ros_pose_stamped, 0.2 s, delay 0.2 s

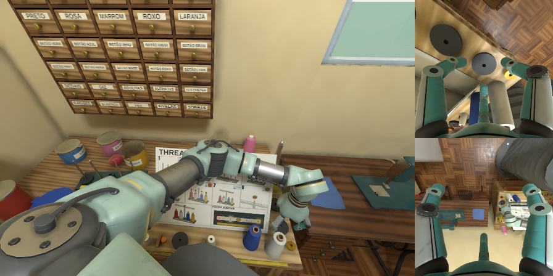R 336 -339 1404, 0 0 -100, 0 100 0, 142, tips 0 -82 147, 71 41 147, -71 41 147. L 485 -23 895, 0 0 -100, 9 -100 0, 70, tips 0 43 146, 37 -22 146, -37 -22 147. Base. Camera 96 46 1534, 63 43 -65, 57 -82 0
right_pose: {position: {x: 0.3364, y: -0.3393, z: 1.4045}, orientation: {x: 0.000, y: -1.000, z: 0.000, w: 0.002}}
right_gripper: {position: 0.1421}
right_thumb: {thumb_x: 0.0000, thumb_y: -0.0818, thumb_z: 0.1467}
right_index: {index_x: 0.0707, index_y: 0.0408, index_z: 0.1467}
right_middle: {middle_x: -0.0707, middle_y: 0.0408, middle_z: 0.1467}
left_pose: {position: {x: 0.4852, y: -0.0228, z: 0.8953}, orientation: {x: 0.999, y: 0.046, z: -0.002, w: 0.000}}
left_gripper: {position: 0.0701}
left_thumb: {thumb_x: 0.0000, thumb_y: 0.0432, thumb_z: 0.1463}
left_index: {index_x: 0.0373, index_y: -0.0215, index_z: 0.1462}
left_middle: {middle_x: -0.0371, middle_y: -0.0218, middle_z: 0.1469}
base: {forward: 0.0000, left: 0.0000, turn_left: 0.000}

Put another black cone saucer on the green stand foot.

right_pose: {position: {x: 0.3363, y: -0.3395, z: 1.4045}, orientation: {x: 0.000, y: -1.000, z: 0.000, w: 0.002}}
right_middle: {middle_x: -0.0707, middle_y: 0.0408, middle_z: 0.1468}
left_pose: {position: {x: 0.4851, y: -0.0227, z: 0.8907}, orientation: {x: 0.999, y: 0.046, z: -0.002, w: 0.000}}
left_gripper: {position: 0.0703}
left_index: {index_x: 0.0378, index_y: -0.0215, index_z: 0.1462}
left_middle: {middle_x: -0.0371, middle_y: -0.0217, middle_z: 0.1470}
base: {forward: -0.0001, left: 0.0001, turn_left: 0.000}
